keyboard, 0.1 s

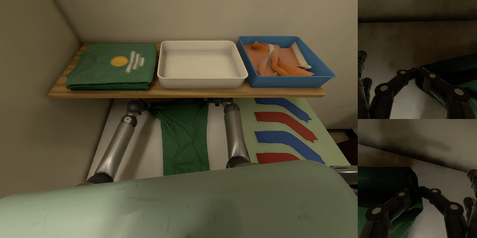R 211 679 591, -15 74 66, 94 -10 32, 0, tips 0 -9 146, 23 77 145, 0 7 148, -23 78 145. L -237 680 527, -6 74 67, 99 11 -3, 0, tips 0 7 144, 23 -78 145, 0 -4 148, -23 -78 146. Base. Head -6 59. Camera 1511, 0 86 52, 100 0 0

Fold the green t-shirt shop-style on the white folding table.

R> a1 f4 L> d1 f5 w1
